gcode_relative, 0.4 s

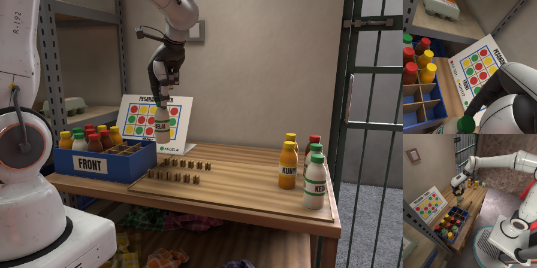R 593 64 241, -1 -1 -100, 59 81 -1, 13, tips 22 41 176, 22 88 178, 9 64 89, -14 60 80, -31 59 73. Camera -200 -496 379, 86 45 -25, 46 -89 0

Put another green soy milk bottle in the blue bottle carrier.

G91 G1 X-7.5 Y90.8 Z21.4 A0.0 B0.0 C0.0 S0.0
